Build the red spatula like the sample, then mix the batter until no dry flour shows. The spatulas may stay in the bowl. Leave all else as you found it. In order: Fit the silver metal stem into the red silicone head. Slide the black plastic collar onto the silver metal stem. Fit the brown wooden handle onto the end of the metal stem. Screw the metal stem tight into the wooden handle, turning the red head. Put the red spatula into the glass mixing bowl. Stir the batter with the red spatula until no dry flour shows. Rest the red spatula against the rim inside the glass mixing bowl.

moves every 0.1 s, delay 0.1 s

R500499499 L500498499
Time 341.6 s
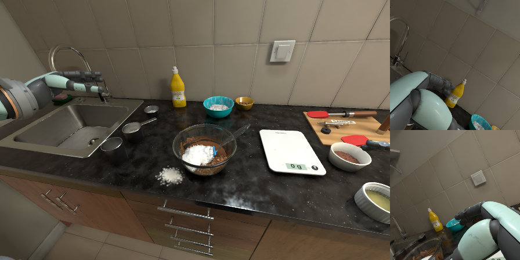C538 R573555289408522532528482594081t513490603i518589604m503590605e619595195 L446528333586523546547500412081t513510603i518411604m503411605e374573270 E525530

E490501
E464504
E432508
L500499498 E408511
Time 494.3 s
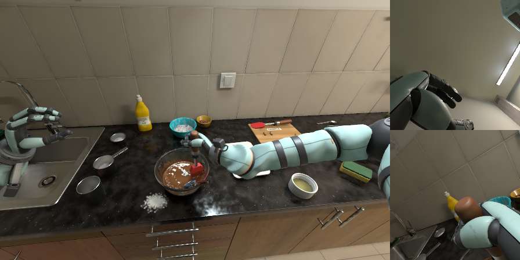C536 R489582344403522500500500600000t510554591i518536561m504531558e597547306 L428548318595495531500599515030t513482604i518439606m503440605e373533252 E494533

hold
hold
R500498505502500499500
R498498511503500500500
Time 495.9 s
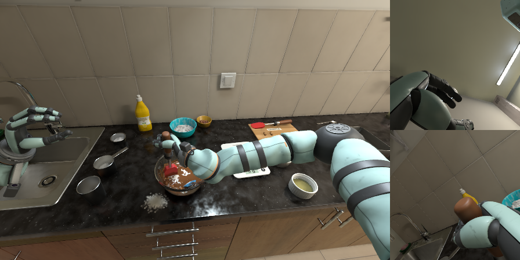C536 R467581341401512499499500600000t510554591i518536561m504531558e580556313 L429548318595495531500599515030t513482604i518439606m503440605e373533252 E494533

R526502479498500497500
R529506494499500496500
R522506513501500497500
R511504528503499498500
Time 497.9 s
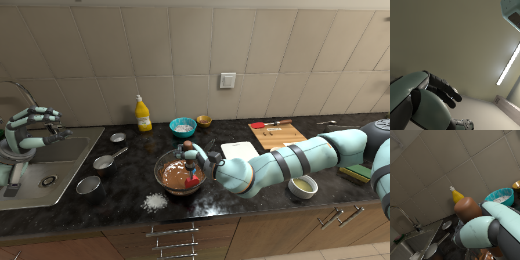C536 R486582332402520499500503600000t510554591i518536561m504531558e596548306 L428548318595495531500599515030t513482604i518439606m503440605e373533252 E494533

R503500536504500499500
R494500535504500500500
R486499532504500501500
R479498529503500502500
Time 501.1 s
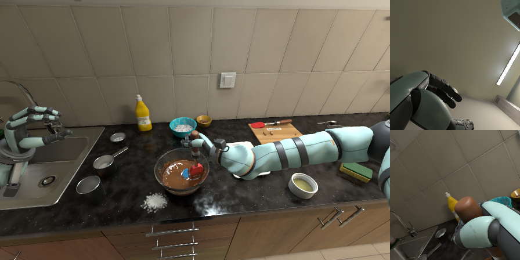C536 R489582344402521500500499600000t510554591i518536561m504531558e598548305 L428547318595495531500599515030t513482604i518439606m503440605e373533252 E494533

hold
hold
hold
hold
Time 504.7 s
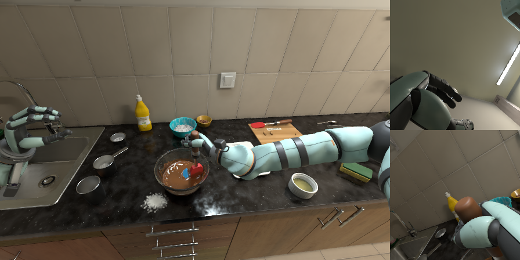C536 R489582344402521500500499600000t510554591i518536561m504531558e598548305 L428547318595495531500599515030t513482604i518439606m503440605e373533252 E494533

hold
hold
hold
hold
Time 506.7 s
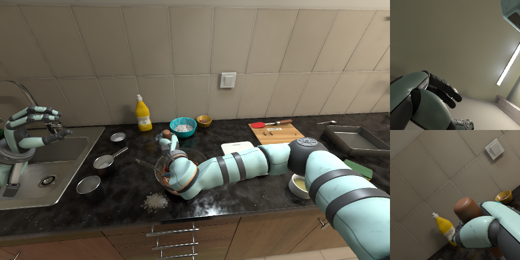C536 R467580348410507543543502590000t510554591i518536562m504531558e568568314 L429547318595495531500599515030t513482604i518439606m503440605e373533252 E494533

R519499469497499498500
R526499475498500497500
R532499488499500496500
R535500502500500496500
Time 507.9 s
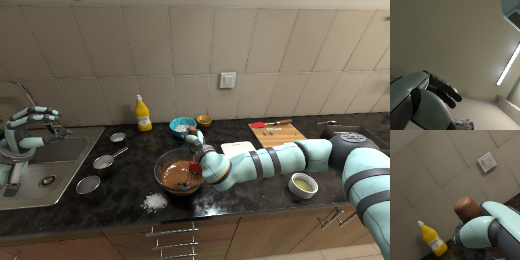C536 R487581357411513543542495590000t510554591i518536562m504531558e586560311 L428547318595495531500599515030t513482604i518439606m503440605e373533252 E494533

R470495512502500504500
R467496498500500504500
R470496484499500504500
R476496473498500503500
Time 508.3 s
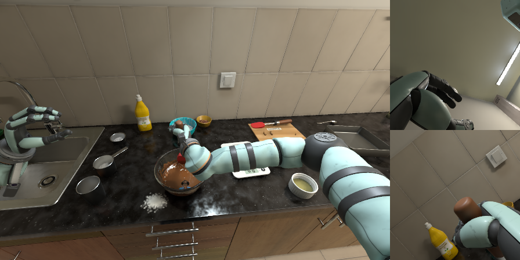C536 R475580363410507543543496590000t510554591i518536562m504531558e574563314 L428547318595495531500599514030t513482604i518439606m503440605e373533251 E494533

R485497466496500502500
R492497463496500502500
R500497462497500501500
R507499463496500499500
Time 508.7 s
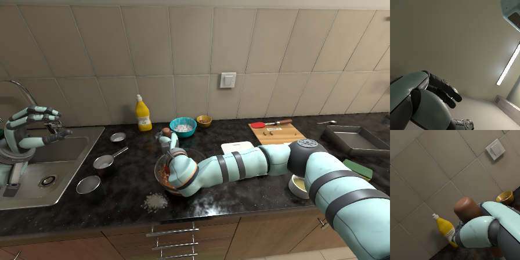C536 R467579349410506543543502590000t510554591i518536562m504531558e567568314 L429547318595495531500599515030t513482604i518439606m503440605e373533252 E494533

R515499467496500498500
R523499471497500497500e518511494
R531499482499500496500
R535500495500500496500
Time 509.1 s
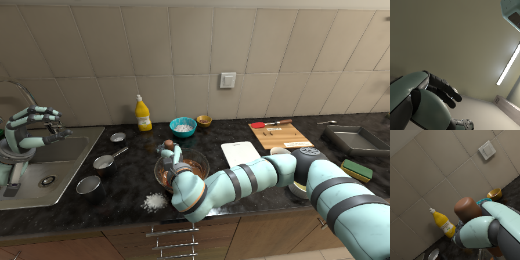C536 R473580335410511542543505590000t510554591i518536562m504531558e572574312 L429548318595495531500599515030t513482604i518439606m503440605e373533252 E494533

R533501509501500496500
R529500520502500496500
R521499527502500496500
R513500529503500497500
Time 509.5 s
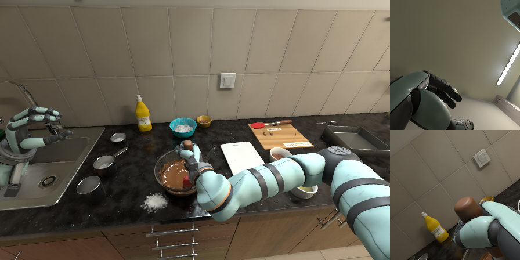C536 R486581338411515543543501590000t510554591i518536562m504531558e586569310 L428548319595495531500599515030t513482604i518439606m503440605e373533252 E494533

R508499523
R504498514502500499500
R503499506
R502499501
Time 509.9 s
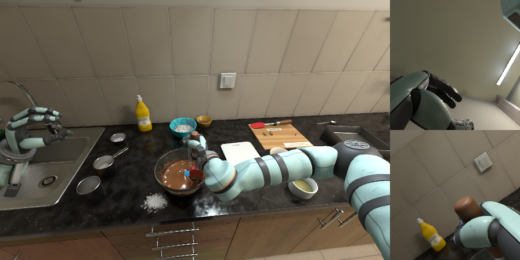C536 R490581348411515543543498590000t510554591i518536562m504531558e590564309 L428548318595495531500599515030t513482604i518439606m503440605e373533252 E494533

hold
R502498499500500499500
hold
hold
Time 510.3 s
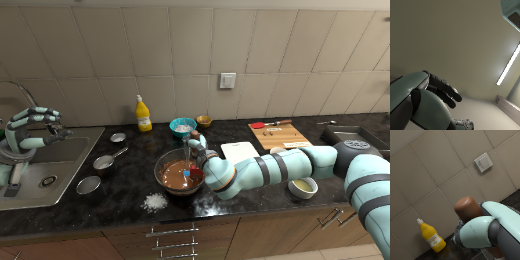C536 R490581349411515543543498590000t510554591i518536562m504531558e590564309 L428548319595495531500599515030t513482604i518439606m503440605e373533252 E494533

hold
hold
hold
hold
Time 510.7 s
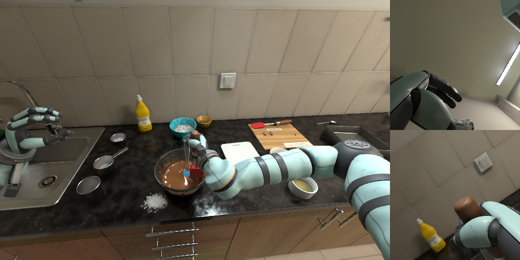C536 R490581349411515543543498590000t510554591i518536562m504531558e590564309 L428548318595495531500599515030t513482604i518439606m503440605e373533252 E494533

hold
hold
hold
hold
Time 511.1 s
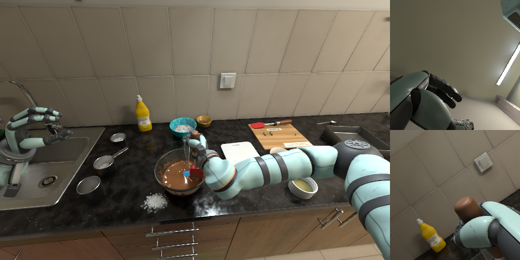C536 R490581349411515543543498590000t510554591i518536562m504531558e590564309 L428548318595495531500599515030t513482604i518439606m503440605e373533252 E494533

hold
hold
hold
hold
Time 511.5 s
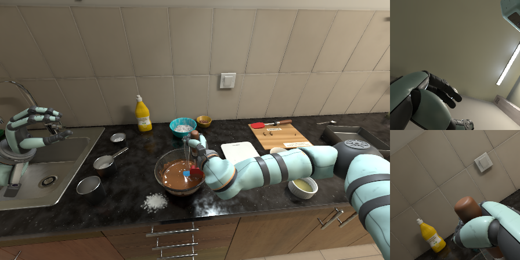C536 R490581349411515543543498590000t510554591i518536562m504531558e590564309 L428548318595495531500599515030t513482604i518439606m503440605e373533252 E494533

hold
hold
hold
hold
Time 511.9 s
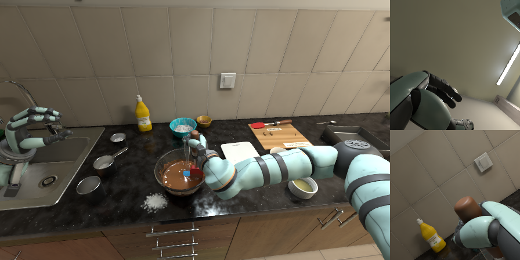C536 R490581349411515543543498590000t510554591i518536562m504531558e590564309 L428548318595495531500599515030t513482604i518439606m503440605e373533252 E494533

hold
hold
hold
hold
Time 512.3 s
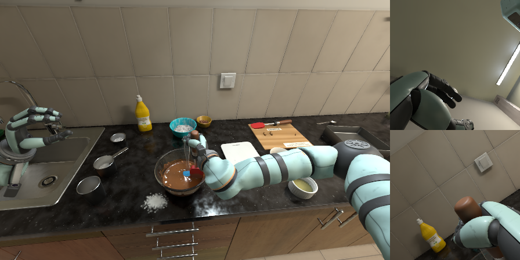C536 R490581349411515543543498590000t510554591i518536562m504531558e590564309 L428548318595495531500599515030t513482604i518439606m503440605e373533252 E494533

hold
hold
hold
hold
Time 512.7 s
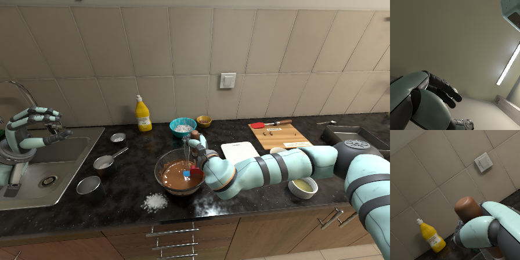C536 R490581349411515543543498590000t510554591i518536562m504531558e590564309 L428548318595495531500599515030t513482604i518439606m503440605e373533252 E494533

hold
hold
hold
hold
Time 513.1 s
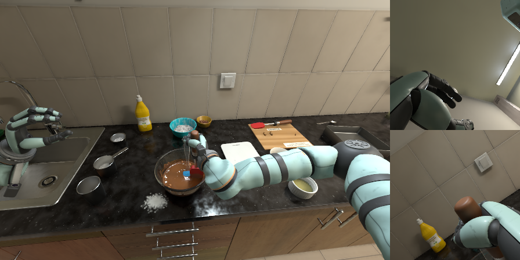C536 R490581349411515543543498590000t510554591i518536562m504531558e590564309 L428548318595495531500599515030t513482604i518439606m503440605e373533252 E494533

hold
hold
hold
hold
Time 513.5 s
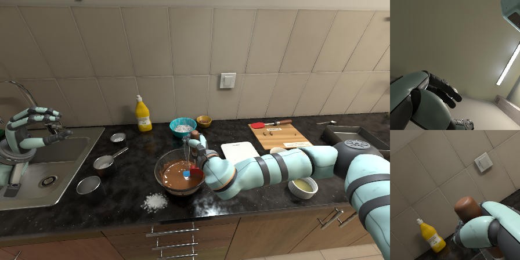C536 R490581349411515543543498590000t510554591i518536562m504531558e590564309 L428548318595495531500599515030t513482604i518439606m503440605e373533252 E494533

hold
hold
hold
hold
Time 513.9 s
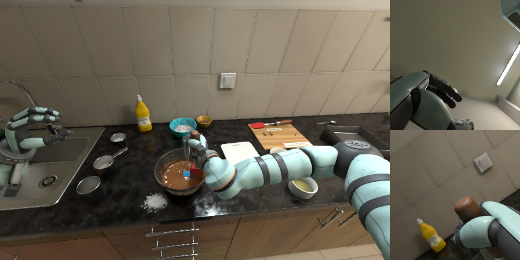C536 R490581349411515543543498590000t510554591i518536562m504531558e590564309 L428548318595495531500599515030t513482604i518439606m503440605e373533252 E494533

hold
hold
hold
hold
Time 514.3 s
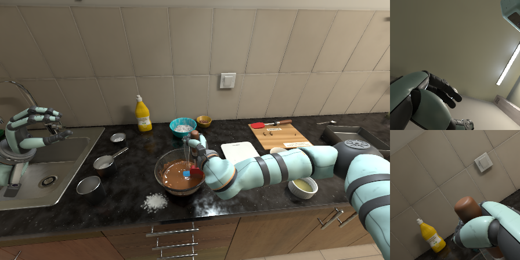C536 R490581349411515543543498590000t510554591i518536562m504531558e590564309 L428548318595495531500599515030t513482604i518439606m503440605e373533252 E494533

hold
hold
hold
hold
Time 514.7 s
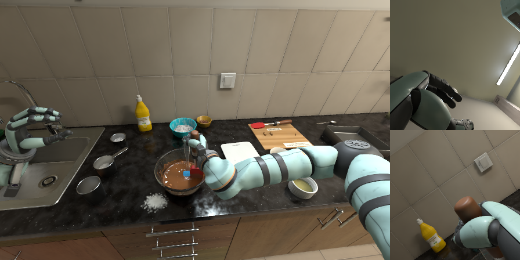C536 R490581349411515543543498590000t510554591i518536562m504531558e590564309 L428548318595495531500599515030t513482604i518439606m503440605e373533252 E494533

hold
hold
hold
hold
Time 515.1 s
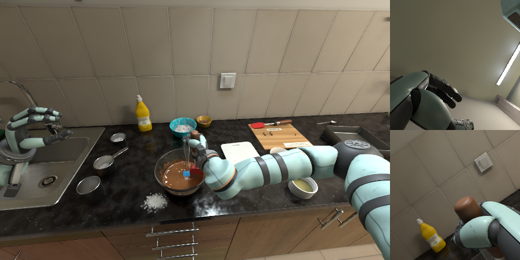C536 R490581349411515543543498590000t510554591i518536562m504531558e590564309 L428548318595495531500599515030t513482604i518439606m503440605e373533252 E494533

R501499499
R501499502503498499500
R499501505505496499500
R493504511505491500500
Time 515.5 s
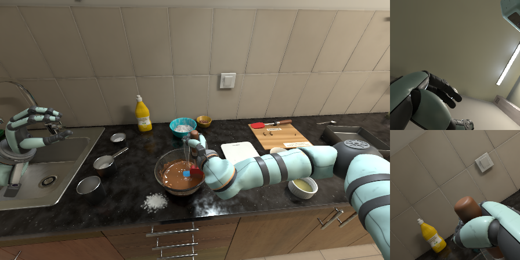C536 R490581350410515542542496591000t510554591i518536562m504531558e590564309 L428548319595495531500599515030t513482604i518439606m503440605e373533252 E494533

R485506516504486500500
R477505513502483500500
R471506506501482501500
R468502500501482502500
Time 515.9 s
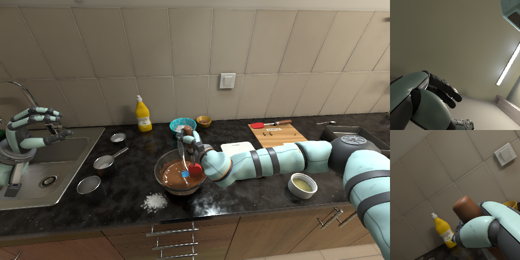C536 R482583355404513526525491596000t510555591i518536562m504530557e587561311 L428548319595495531500599515030t513482604i518439606m503440605e373533253 E494533

R467497495501483503500m500503498
R472492485500488504500m500503497
R480489473499493504500m500504497
R492490465498496503500
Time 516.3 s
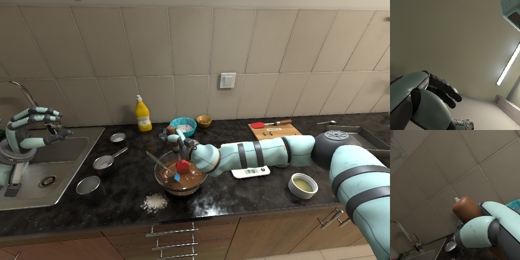C536 R468582351401512503502492600000t510555591i518536562m504531557e579560313 L428548319595495531500599514030t513482604i518439606m503440605e373533252 E494533

R504494461497498501500
R514497463496500499500
R521499468496500497500
R528502476497500496500
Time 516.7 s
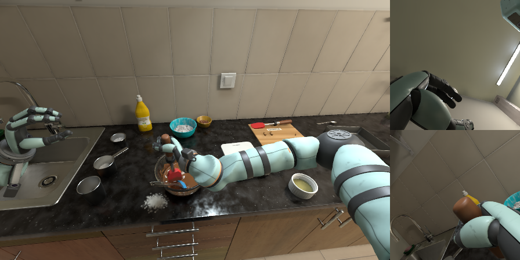C536 R469580336401510500499496600000t510555591i518536562m504532557e582559312 L429548318595495531500599515030t513482604i518439606m503440605e373533252 E494533

R532504485499500496500
R533505500500500496500
R530505515501500496500
R520505526503500497500
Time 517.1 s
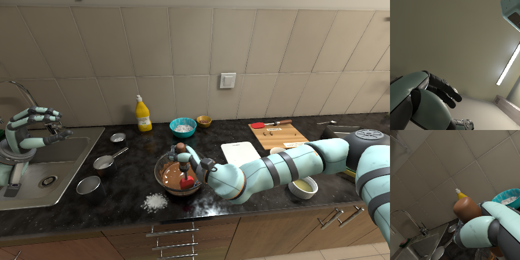C536 R481582330401515500500499600000t510555590i518536562m504532558e593556308 L428548318595495531500599515030t513482604i518439606m503440605e373533252 E494533

R509504533504500498500
R498503534503500499500
R490502531503500500500
R482500525503500501500
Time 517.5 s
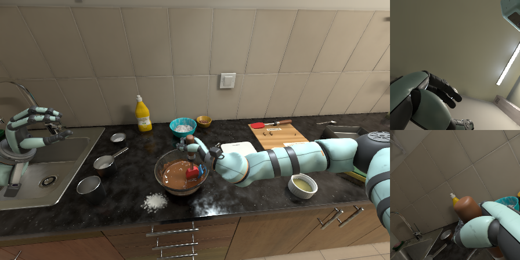C536 R485584344401517500499494600000t510555591i518536562m504531558e595557307 L428548319595495531500599515030t513482604i518439606m503440605e373533252 E494533

R476498518503500502500
R471494511503500503500
R469490502501500504500
R474488488499500503500
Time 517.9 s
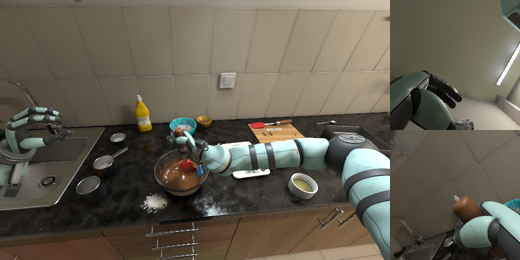C536 R474584352401513499498491600000t510555591i518536562m504531557e585561311 L428548318595495531500599514030t513482604i518439606m503440605e373533252 E494533

R481488476498501502500
R494492467498501501500
R506496462497500500500
R515497464496500499500e513491497
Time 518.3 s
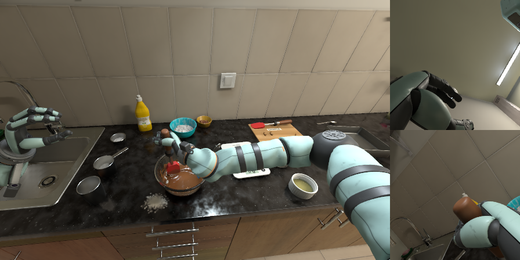C536 R466580343400510500499494600000t510555591i518536562m504532557e580560313 L428548318595495531500599515030t513482604i518439606m503440605e373533252 E494533

R522498468497500497500e516485496
R529500475498500496500e523484493
R533501485499500496500
R534502499500499496500
